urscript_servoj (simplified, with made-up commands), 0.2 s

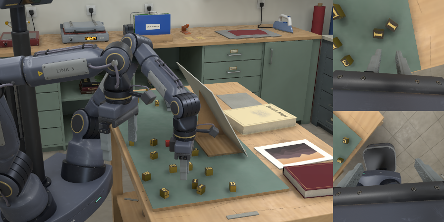R joints -16 13 11 77 -21 99 25, 415 -161 1127, 0 0 -100, 0 -100 0, 110. L joints -17 32 5 89 -23 68 47, 481 98 935, 0 0 -100, 27 -96 0, 30. Torso joints 434. Base. Camera 930 -982 1587, -40 84 -36, 90 43 0
right: servoj([-0.2870, 0.2340, 0.1876, 1.3392, -0.3579, 1.7282, 0.4450])
right: rq_move(0)
left: servoj([-0.2928, 0.5578, 0.0930, 1.5502, -0.4071, 1.1946, 0.8268])
left: rq_move(186)
set_torso([0.434])
set_base([0.000, 0.000, 0.0000])

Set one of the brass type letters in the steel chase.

left: servoj([-0.2441, 0.5612, 0.0849, 1.4948, -0.4046, 1.2260, 0.7467])
set_base([0.000, 0.000, -0.0004])
